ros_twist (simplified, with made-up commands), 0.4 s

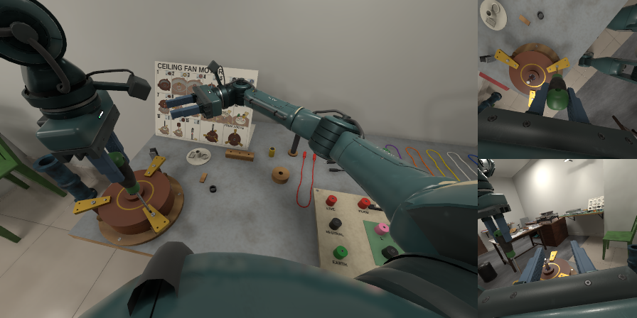R 578 5 253, -14 99 0, 99 14 1, 48. L 381 113 263, 0 0 -100, -99 12 0, 32. Base. Head -18 46. Camera 106 -25 507, 66 -22 -72, -32 -95 0

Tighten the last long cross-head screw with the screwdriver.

right_twist: {linear: {x: 0.000, y: 0.000, z: 0.000}, angular: {x: 0.00, y: 0.00, z: 0.00}}
right_gripper: {position: 0.048}
left_twist: {linear: {x: -0.001, y: -0.004, z: -0.021}, angular: {x: 0.00, y: 0.00, z: 0.01}}
left_gripper: {position: 0.000}
cmd_vel: {linear: {x: 0.000, y: 0.000}, angular: {z: 0.000}}
head: {pan: 0.00, tilt: 0.00}
